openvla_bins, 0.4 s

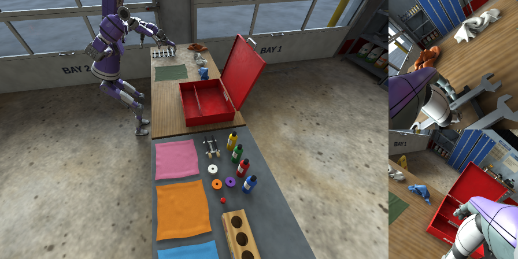R -296 -558 1089, 2 64 76, 99 -10 6, 96, tips 15 -12 123, 21 106 124, 4 106 125, -13 107 122. L -252 -891 1870, 2 65 76, -98 15 -10, 20, tips 15 -29 124, 21 -65 125, 4 -64 125, -12 -65 122. Base. Camera 1734, -2 -64 -76

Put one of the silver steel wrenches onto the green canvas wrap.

128 128 128 128 128 128 255 128 128 128 128 128 128 128 128 128 128 128 128 128 128 128 128 128 128 13 129 119 125 128 133 127 128 131 127 128 128 128 128 128 128
